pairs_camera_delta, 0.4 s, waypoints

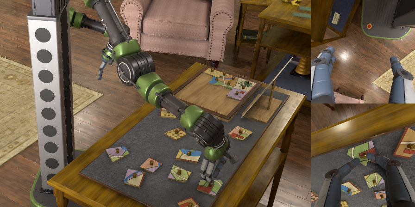R 186 239 1508, -6 85 52, -68 35 -64, 15, tips 0 -16 145, 12 16 146, -12 16 146. L -206 -136 2287, 10 85 51, -99 7 9, 126, tips 0 75 145, 12 -74 147, -12 -74 147. Base. Camera 1826, 6 -85 -52

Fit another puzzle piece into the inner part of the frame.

R: position x=-2 y=+19 z=+12 grip=-10 thumb thumb_x=+0 thumb_y=+5 thumb_z=+0 index index_x=+0 index_y=-6 index_z=+0 middle middle_x=+0 middle_y=-6 middle_z=+0 | L: position x=+0 y=+0 z=+0 rotation rx=-0.1 ry=+0.0 rz=+0.0 | base forward=+0 left=+0 turn_left=+0.0
